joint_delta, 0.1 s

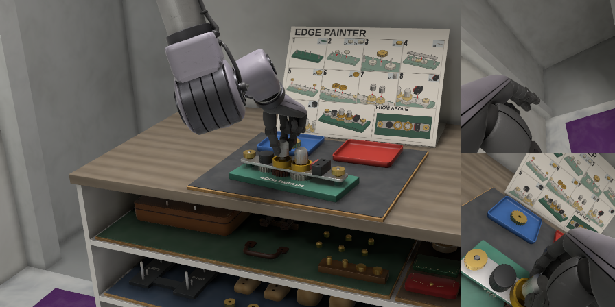R joints -21 17 105 -8 -53 42, 359 -400 91, 0 0 -100, 88 -48 0, 18, tips 14 32 124, 22 65 125, 5 65 125, -11 40 59, -27 38 54. L joints 22 23 85 23 -70 -2, 592 425 230, 0 0 -100, -100 0 0, 96, tips 15 12 123, 26 -105 124, 5 -106 125, -16 -106 122, -40 -102 103. Torso joints 623. Base. Camera -985 -478 599, 92 13 -36, 11 -99 -7

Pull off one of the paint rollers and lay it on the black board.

R496508514505489502485t505537481i498480492m500480490r500501498l500501498 L500499500499500500500 B500500500
